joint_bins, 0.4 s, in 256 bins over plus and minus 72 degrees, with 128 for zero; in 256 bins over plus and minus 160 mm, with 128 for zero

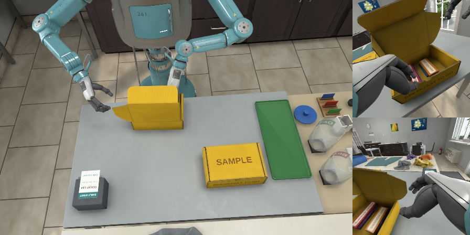R joints 50 59 -51 106 64 -37 63, 552 -199 962, 8 70 -71, 99 -11 0, 56, tips 15 11 124, 21 82 126, 4 82 125. L joints 57 38 -74 119 26 -66 84, 460 50 880, -2 -37 -93, -100 6 0, 11, tips 16 -35 122, 21 -60 124, 4 -63 124. Torso joints 305. Base. Camera 1286 114 1950, -54 -2 -84, 4 100 -5

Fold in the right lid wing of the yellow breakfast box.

138 108 128 90 147 131 103 150 128 128 128 128 128 128 128 128 128 124 124 126 123 122 131 129 32 128 124 129 128 132 128 128 132 128 128 128 128 128
